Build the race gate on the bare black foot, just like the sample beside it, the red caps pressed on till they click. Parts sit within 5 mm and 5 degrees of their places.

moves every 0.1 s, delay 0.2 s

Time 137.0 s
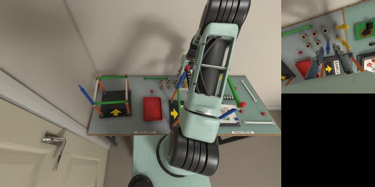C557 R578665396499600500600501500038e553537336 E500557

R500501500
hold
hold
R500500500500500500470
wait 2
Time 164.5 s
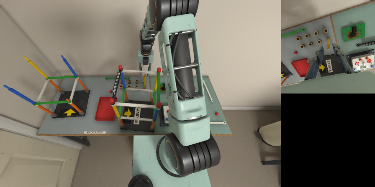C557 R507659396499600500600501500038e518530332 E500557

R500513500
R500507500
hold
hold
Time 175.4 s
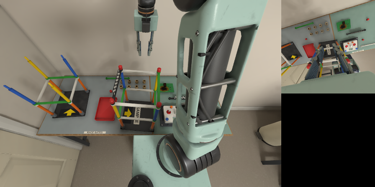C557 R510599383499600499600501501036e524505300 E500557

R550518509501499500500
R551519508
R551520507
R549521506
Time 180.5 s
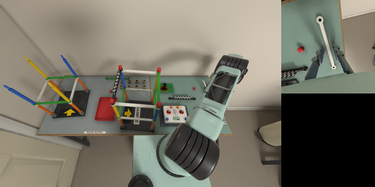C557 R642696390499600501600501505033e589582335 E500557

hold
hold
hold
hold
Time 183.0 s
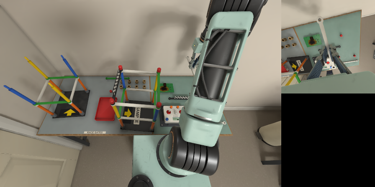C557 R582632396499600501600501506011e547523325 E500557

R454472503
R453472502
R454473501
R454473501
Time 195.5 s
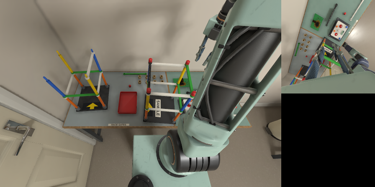C557 R583601367499600500566501425032e539503298 E500557

R543531484501509500500
R541533484501509500500
R540534484500509499500
R539535485500509499500
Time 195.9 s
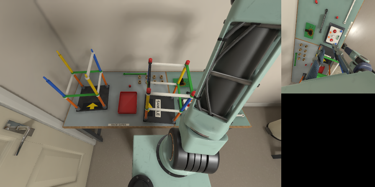C557 R602614360498600501555501416032e547508306 E500557

R539535485500509499500
R538535484500509499500
R537537484500509499500
R536537485501509499500
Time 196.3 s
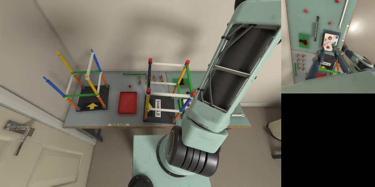C557 R619630353499600500543501410032e558516314 E500557

R536538484501509499500
R536538484500509500500
R535539485500509500500e531531512
R535541485500509499500
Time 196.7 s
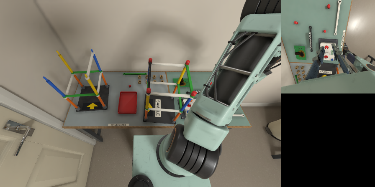C557 R635646346499600501530501405032e572527320 E500557

R533540485501509499500
R532541485501509499500
R532542485500509499500
R531543486500509499500
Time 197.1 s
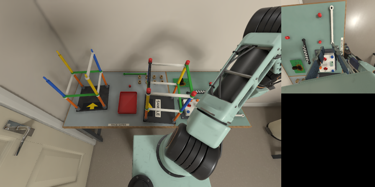C557 R650664340499600501516501401032e586542322 E500557

R527541488501509499500
R520536491501507499500
R513529494500505499500
R507520498500503499500
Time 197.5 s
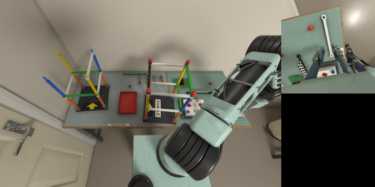C557 R663682334499600501503501400032e598559321 E500557

R503513500
R501507499
R500503500
hold
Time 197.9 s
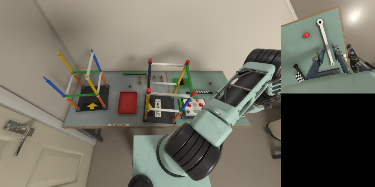C557 R666691333499600501499501400032e600564321 E500557

hold
hold
R500501500
R499503501
R498504502
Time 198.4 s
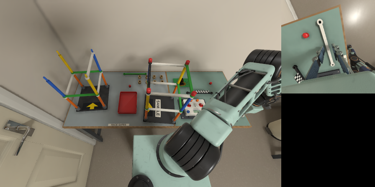C557 R666691333500600501499501400032e600564321 E500557

R498505502
R499506502
R500506501
R500505500
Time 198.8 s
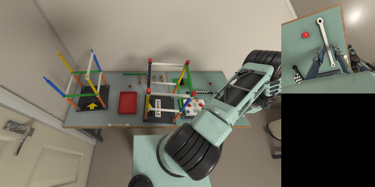C557 R665693333500600501499501400032e600566322 E500557

R500505500
R500505500
hold
hold
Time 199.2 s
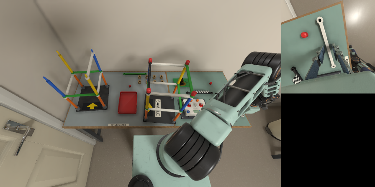C557 R665695334500600501499501400032e601567322 E500557

R500500500500500500468
hold
hold
hold
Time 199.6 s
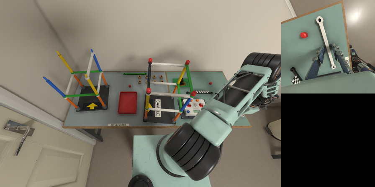C557 R665696334500600501499501400026e601568322 E500557

hold
hold
hold
hold
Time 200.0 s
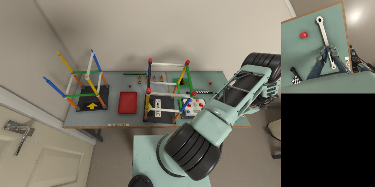C557 R665696334500600501499501400011e601568322 E500557

R500490500500499500500
R499477500
R495463502500496500500
R491454504500493500500
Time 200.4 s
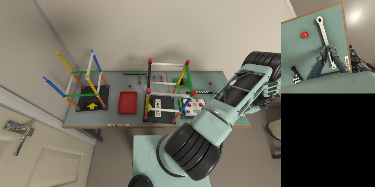C557 R665691334500600501500501400011e599564321 E500557

R486449507500492500500e478462503
R481450509499492501500e475463503
R476452512499492501500e473463500
R474454513500492501500e471464498
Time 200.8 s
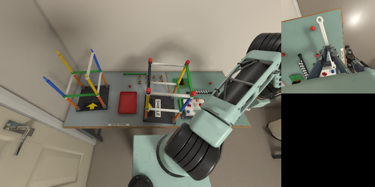C557 R659670336500600501511501401011e591547322 E500557

R471456514500492501500
R469457514499492501500
R467459515499492501500
R466460516500492500500
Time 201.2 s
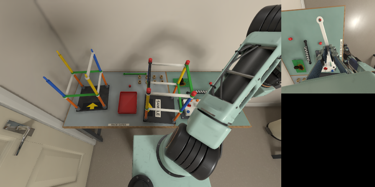C557 R647651342500600501523501403011e577531320 E500557

R465461516500492500500
R463462516499492501500
R463463517499492501500
R463464517500492501500
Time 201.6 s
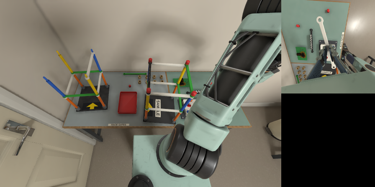C557 R631633349500600501535501406011e563519316 E500557

R461465516500492501500
R460466516500492501500
R460467517499492501500
R459468517499492501500
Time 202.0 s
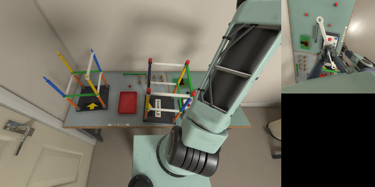C557 R614618356500600501546501411011e551510308 E500557

R459469517500492500500
R458470516500492500500
R456470515500492501500
R456471516500492501500
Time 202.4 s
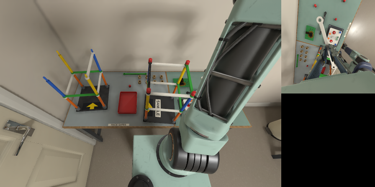C557 R596604363500600501557501418011e542505300 E500557

R456472516500491501500
R455474515499491500500
R453475514500492500500
R452477513500492501500
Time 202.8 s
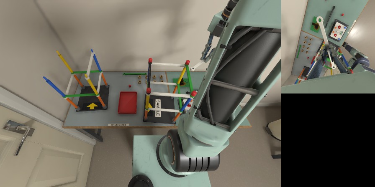C557 R576592369500600500567501426011e537502294 E500557

R452478512500492501500
R451480511500492501500
R449482509500492501500
R450485508500492500500
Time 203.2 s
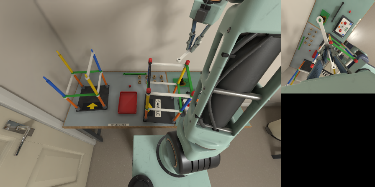C557 R555582374499600500576501435011e533501290 E500557

R460489506500494500500
R471494503500496501500
R485497501500498501500
hold
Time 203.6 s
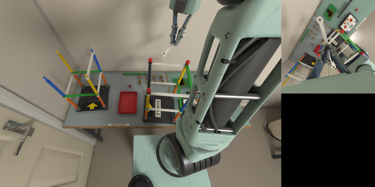C557 R537577377500600500581500442011e530500289 E500557

hold
hold
hold
hold
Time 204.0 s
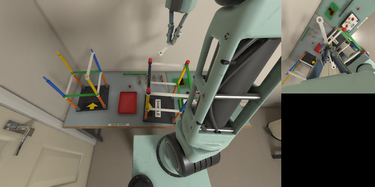C557 R536577377499600500582501442011e530501289 E500557

R501501501
hold
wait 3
B502504500
B505510500
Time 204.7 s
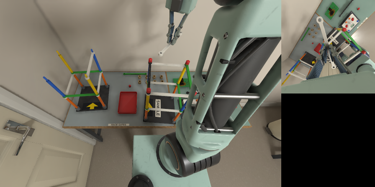C557 R536577377499600500582501442011e529501290 E500557

B509518500
B512525501
B514530501
B515532501
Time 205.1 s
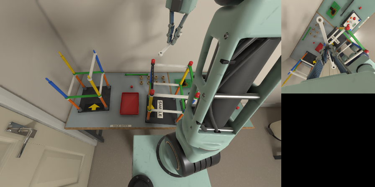C557 R536577377499600500582501442011e529501290 E500557

B515533500
B514531500
B513528501
B511523501
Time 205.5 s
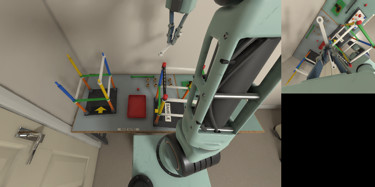C557 R536577377499600500582501442011e530501290 E500557

B508517500
B505510500
hold
hold
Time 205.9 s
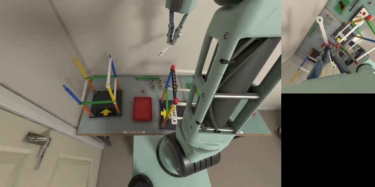C557 R536577377499600500582500442011e530501290 E500557

hold
hold
hold
R489502500500498500500
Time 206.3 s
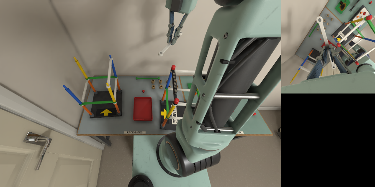C557 R536577377499600500582501442011e529501290 E500557

R476504500500495500500
R461506500500493500500
R451507500500491500500
R447507498500490500500
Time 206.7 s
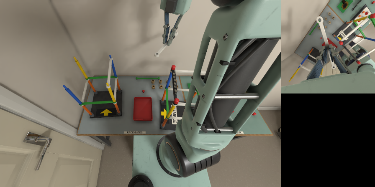C557 R526578377499600500585501448011e528501290 E500557

R445506497500489500500
R446504496500490501500
R447503495500490501500
R446502493500490501500
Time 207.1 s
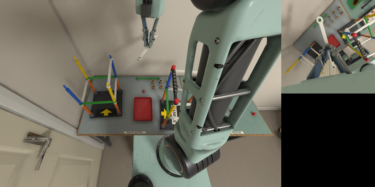C557 R503581376500600500592500461011e523502291 E500557

R446501492500490500500
R447501491500490500500
R447500491500490501500
R447500490500490501500
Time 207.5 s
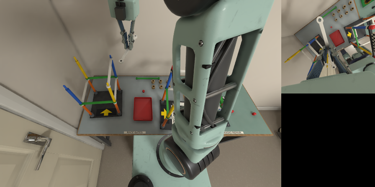C557 R480582372500600499597500476011e516504293 E500557

R446500489500490501500
R446500489500489501500
R447501489500489500500
R447503489500490500500
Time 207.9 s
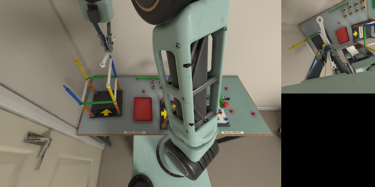C557 R456581367500600499600500492011e508507296 E500557

R447505488500491501500
R448508488500492501500
R448510488500494501500
R449514489
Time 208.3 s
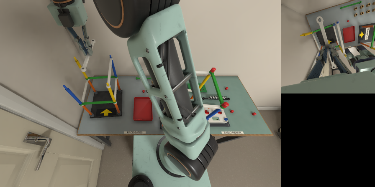C557 R433584362500600499600500506011e496514301 E500557

R451517489
R460521491
R472522493
R486519497
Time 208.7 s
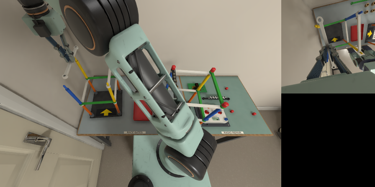C557 R413591357500600499600500508011e482525304 E500557

R494514499
R499509500
R500506500
hold
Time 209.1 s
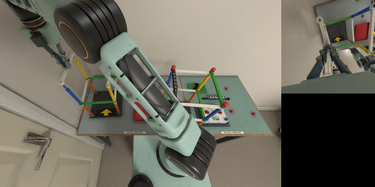C557 R409598356500600499600501508011e480528305 E500557

R501501500
hold
hold
hold
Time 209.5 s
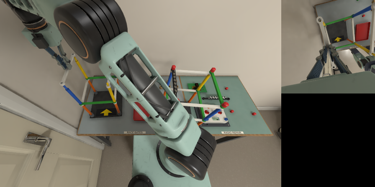C557 R409598356499600499600501508011e480528305 E500557

R500501499
R500503499
R500504499
R500505499
R500505499
R500505500
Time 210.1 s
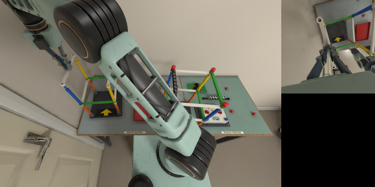C557 R409600356499600499600501508011e480527304 E500557

R500505500
R500506500
R500505500
R500505500
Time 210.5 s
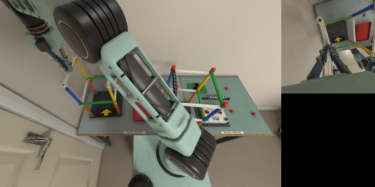C557 R409602356500600499600501508011e480528304 E500557

R500506500
R500506500
R500505500
R500505500
